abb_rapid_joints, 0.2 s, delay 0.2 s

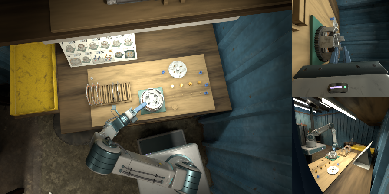R joints -59 56 -14 119 -61 75 79, 437 94 93, 41 -90 -13, 5 -12 99, 13. Torso joints 565. Base. Camera 284 122 1128, 18 -5 -98, -23 -97 0
MoveAbsJ [-58.5,55.6,-14.2,118.7,-61.2,74.9,78.8], vmax, fine, tool0;
g_MoveTo 12.6;
Set_torso [564.9];
Set_base [0.0,0.0,0.0];

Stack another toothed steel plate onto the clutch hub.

MoveAbsJ [-59.1,50.0,-11.3,116.3,-56.6,73.7,77.9], vmax, fine, tool0;
